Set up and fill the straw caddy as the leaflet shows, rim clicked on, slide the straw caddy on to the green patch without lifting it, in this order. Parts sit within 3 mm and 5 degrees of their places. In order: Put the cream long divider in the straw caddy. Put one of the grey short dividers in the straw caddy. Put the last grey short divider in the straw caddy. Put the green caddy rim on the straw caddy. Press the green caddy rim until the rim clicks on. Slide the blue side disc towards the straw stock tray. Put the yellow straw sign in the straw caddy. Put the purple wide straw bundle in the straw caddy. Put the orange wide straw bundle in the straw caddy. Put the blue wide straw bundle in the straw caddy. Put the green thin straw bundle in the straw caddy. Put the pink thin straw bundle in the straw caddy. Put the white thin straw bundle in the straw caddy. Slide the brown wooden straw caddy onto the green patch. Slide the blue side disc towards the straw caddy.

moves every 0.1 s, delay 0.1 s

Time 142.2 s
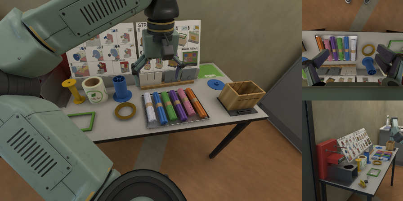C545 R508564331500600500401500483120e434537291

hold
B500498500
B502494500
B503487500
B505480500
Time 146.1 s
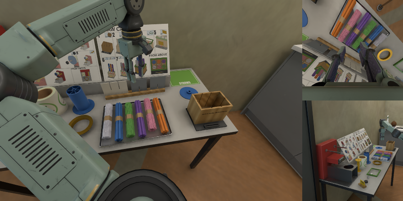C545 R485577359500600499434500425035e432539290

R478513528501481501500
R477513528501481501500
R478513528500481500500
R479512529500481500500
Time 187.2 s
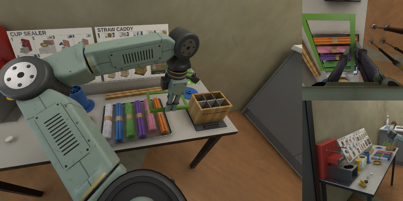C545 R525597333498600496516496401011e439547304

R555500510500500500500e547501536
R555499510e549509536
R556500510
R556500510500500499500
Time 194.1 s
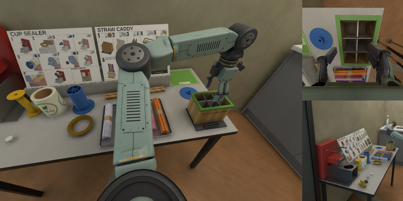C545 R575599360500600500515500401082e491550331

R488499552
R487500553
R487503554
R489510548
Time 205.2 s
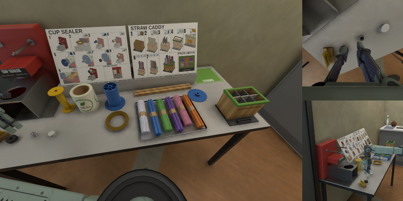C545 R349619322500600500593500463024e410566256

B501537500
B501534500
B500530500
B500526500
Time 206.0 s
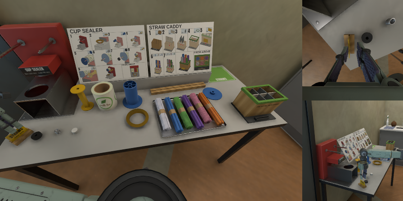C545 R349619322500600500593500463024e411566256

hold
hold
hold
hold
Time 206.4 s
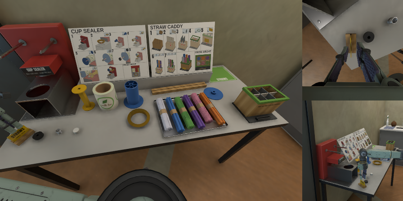C545 R349619322500600500593500463024e410566256

hold
R496506498500499500490
R493513497500498500500
R494518497
R497516499
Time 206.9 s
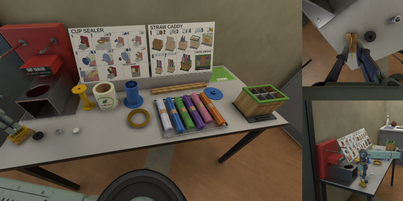C545 R348621321500600500593500464018e410567256

R500510500
R500503500
hold
R500499500500500500486
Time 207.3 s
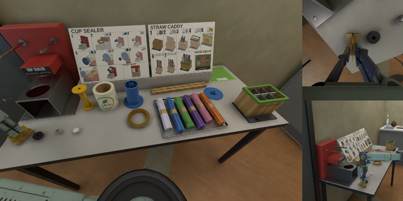C545 R347626321500600500594500465014e410570256

hold
hold
hold
hold
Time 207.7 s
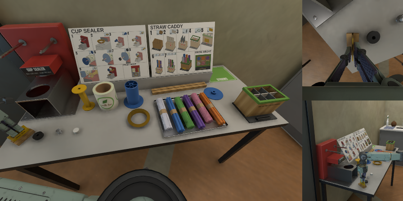C545 R347625321500600500594500465003e410570256

hold
hold
hold
hold
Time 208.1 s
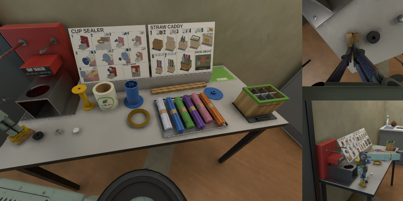C545 R347625321500600500594500465002e410570256

hold
R500487500
R502473500
R515463502500502500500
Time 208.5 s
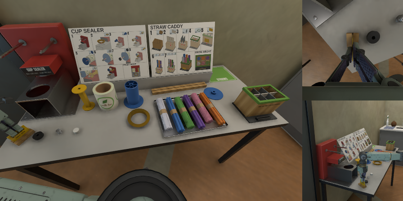C545 R347624321500600500594500465002e410569256

R530464505500503500500
R544476507500505500500
R553487508500506500500
R557496508500507500500
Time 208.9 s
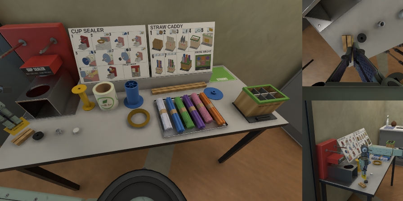C545 R358610323499600500592501461002e411561250

R558499509500507499500
R559500509500507499500
R559500509500507499500
R559500509500507500500
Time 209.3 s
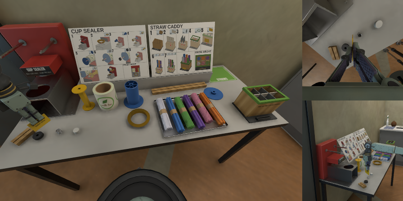C545 R382609327498600500588502452002e412558241

R559501509500507500500
R559501509500507500500
R559500509500507499500
R559500509500507499500
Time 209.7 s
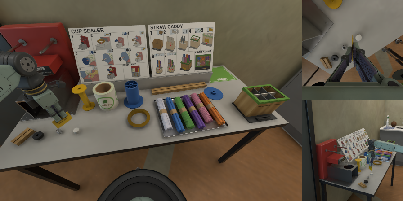C545 R406609330496600501582503443002e413555240

R559500509500507500500
R559500508500507500500
R558500507500507500500
R558501507500507499500
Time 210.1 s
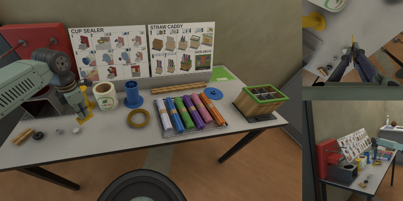C545 R430609333496600501576504435002e414552244

R558500506500507500500
R558500506500507500500e500507533
R559500506500507500500e500510537
R558501506500507500500
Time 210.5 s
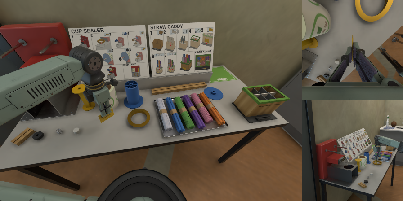C545 R454609336495600502569505428002e415550255

R557500505500507500500
R557499504500507500500e513494541
R557500504500507500500e513507547
R557500504500507500500e517507549
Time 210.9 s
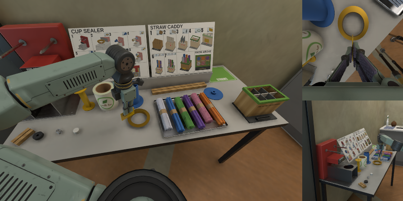C545 R478609338494600502562505421002e419549272

R558501503500507500500e522500547
R558500503500507500500
R558500502500507500500e531501548
R559500502500507500500e534509550
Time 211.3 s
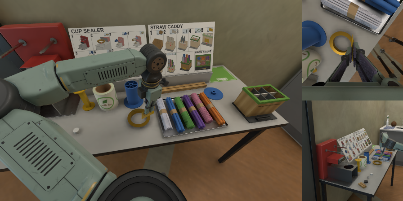C545 R502609339493600503553506416002e428549292

R559500502500507500500e539506547
R558500502500506500500e543498540
R557499502501506500500
R557500501501507500500
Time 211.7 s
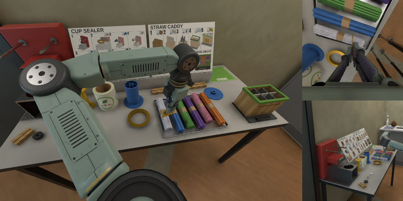C545 R527609340493600503545506411002e445550312

R559500500500507500500
R559500500500507500500
R558500500501507500500
R557500500501507499500
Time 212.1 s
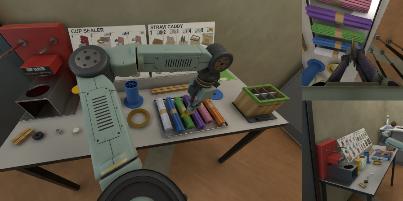C545 R551609340492600503536506407002e466548324

R559500500501507500500
R557500501500507500500
R558500501500507500500
R557500501501507500500
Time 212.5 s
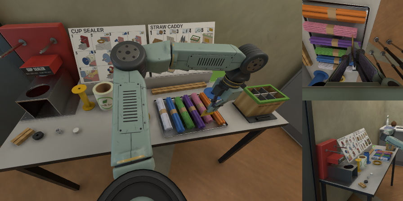C545 R575609340492600504526506404002e490549330

R555500500501507500500
R544501500501505499500
R530500501501503499500
R515500501501502499500
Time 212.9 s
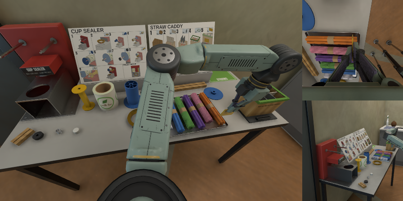C545 R597609340491599505518507402002e512551331

R505500501
hold
hold
hold
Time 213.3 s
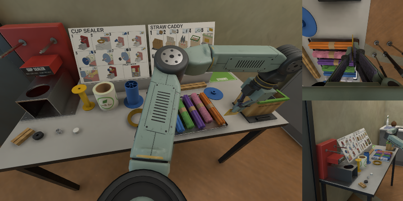C545 R601609340492600506516507402002e516551330

B499496500
B498489500
B496481500
B494473500
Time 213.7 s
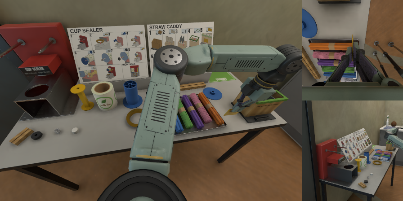C545 R601609340492600506516507402002e515551330

B493468500
B492463500
B492461500
B492460500
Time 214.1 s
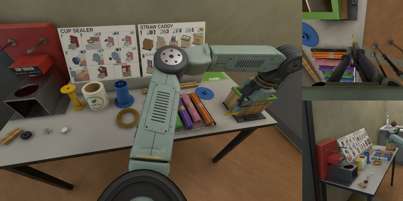C545 R601609340492600506516507402002e513551330

B492460500
B492462501
B492466501
B493471500
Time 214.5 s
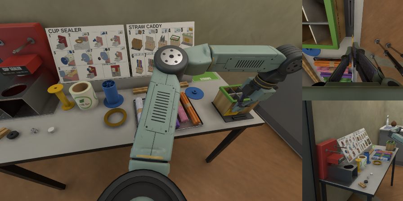C545 R601609340492599506516507402002e514551330

B495477500
B497485500
hold
hold
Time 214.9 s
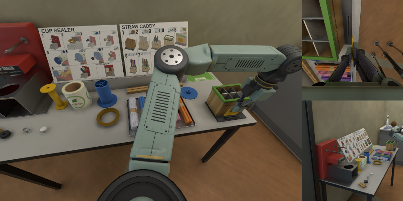C545 R601609340492599506516507402002e515551330

hold
hold
hold
hold
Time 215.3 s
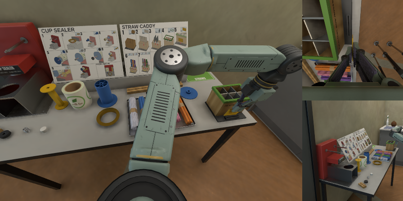C545 R601609340492600506516507402002e515551330

hold
R508504504
R517510509
R526516513
R527519515
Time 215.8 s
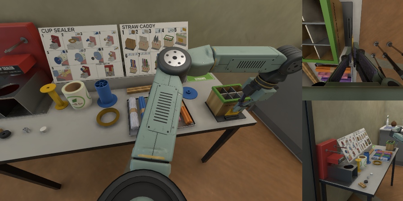C545 R604611342492600506516507402002e519553330

R521518512
R511517509
R504510505
R501504502
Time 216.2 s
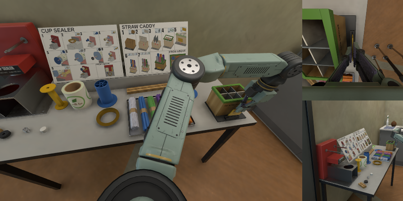C545 R613618347492599506516507402002e528558329

hold
hold
R500503500
R500505500
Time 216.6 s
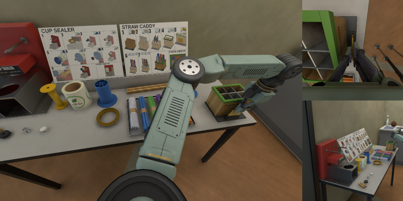C545 R613619347492600506516507402002e529559329

R500506501
R500504501
R500502499
R500501498
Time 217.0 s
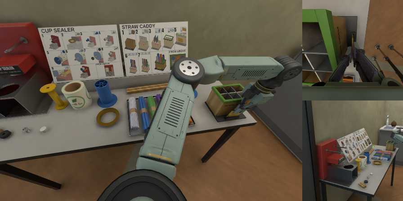C545 R613621348492600506516507402002e529560329

R501501498
R501501499
R501501499499501499500
R501502500499501498500
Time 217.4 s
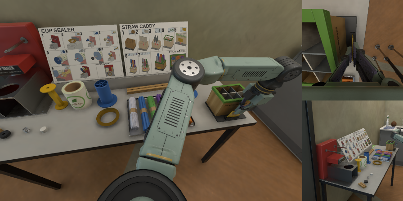C545 R613622347492599506516508402002e529560329

R500503500500500496500
R498503500501500495500
R498503500500501496500
R498505500500500498500
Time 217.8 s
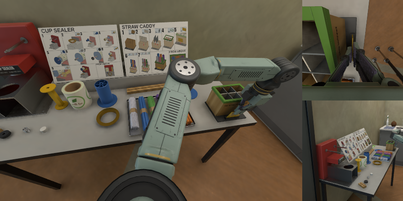C545 R613623347497600507516507402002e525560331

R499506500
R499505500500500500500
R499503500
hold
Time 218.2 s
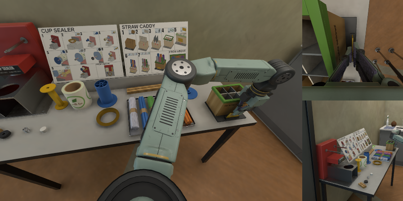C545 R612625347499600507516507402002e524561331

hold
hold
R500501500500500500511
hold
hold
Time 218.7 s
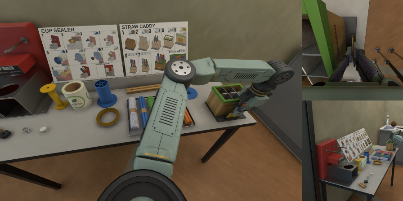C545 R612625347499600507516507402002e523561331

hold
hold
hold
hold
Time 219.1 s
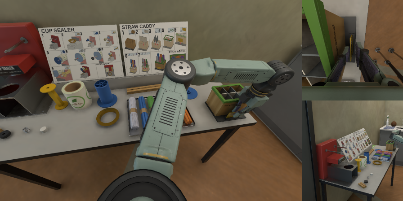C545 R612625347499600507516507402017e523561331

hold
R497488499499499500500
R490477497499497500500
R474472492499491500500
R459476488500485499500
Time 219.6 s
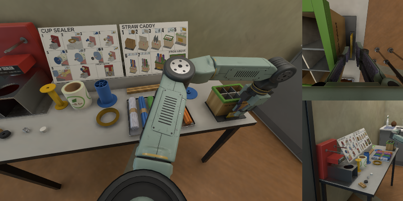C545 R611621346499600507518507402017e521559331

R449479487499481499500
R447481487499481500500e449489501
R450485493499481500500e452499501
R451490501499480500529e453501499
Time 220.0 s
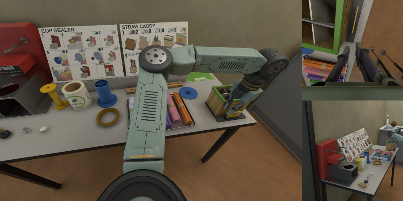C545 R592612341499600506540506409017e503552332

R454495510498479500500e458499496
R456498515498479500500e461498494
R458502520499480500500
R460504522499480500500
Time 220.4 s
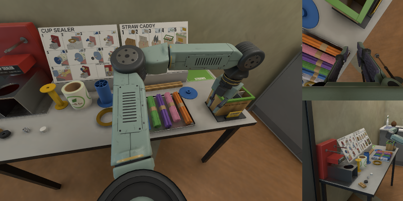C545 R573609344498600505565505424029e484551331

R461504524499480500500
R461504525499481499500
R461505525499481499500
R461505525500480500500
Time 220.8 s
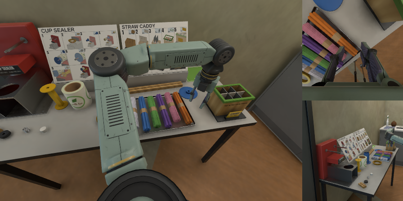C545 R556610354498600503583503445046e471552327

R462505525500480500500
R461504525500480500500
R461505525499481499500
R461505525499480499500
